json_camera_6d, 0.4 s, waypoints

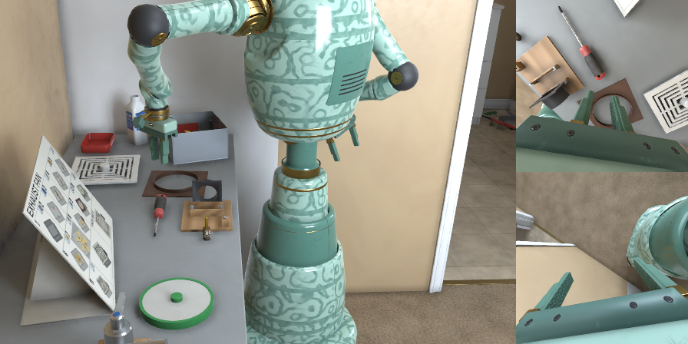R 316 -78 2080, 33 88 34, -66 48 -58, 110. L -281 -41 1663, -2 91 42, -76 -29 58, 30. Base. Camera 1579, 2 -91 -41
{"right": {"position": [0.316, -0.078, 2.080], "rotation": [0.672, 0.035, -0.740, -0.661, 0.478, -0.578], "gripper": 0.110}, "left": {"position": [-0.281, -0.041, 1.663], "rotation": [-0.650, 0.310, -0.694, -0.759, -0.290, 0.582], "gripper": 0.030}, "base": [0.000, 0.000, 0.000]}

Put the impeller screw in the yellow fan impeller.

{"right": {"position": [0.316, -0.078, 2.080], "rotation": [0.672, 0.035, -0.739, -0.661, 0.478, -0.578], "gripper": 0.110}, "left": {"position": [-0.296, 0.006, 1.558], "rotation": [-0.340, 0.385, -0.858, -0.940, -0.163, 0.300], "gripper": 0.026}, "base": [0.000, 0.000, 0.000]}
